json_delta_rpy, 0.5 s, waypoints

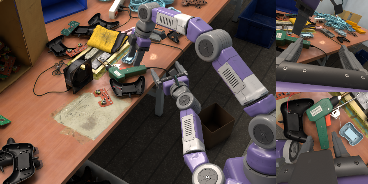R 402 -665 87, 28 4 -96, 22 -98 2, 50. L 290 -563 105, 17 -98 -8, -98 -18 10, 94. Camera 561 485 1043, -11 -70 -70, -99 15 0

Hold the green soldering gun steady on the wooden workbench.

{"right": {"position": {"x": -0.3, "y": -0.4, "z": -8.7}}, "left": {"position": {"x": 0.0, "y": 0.0, "z": -9.0}}}
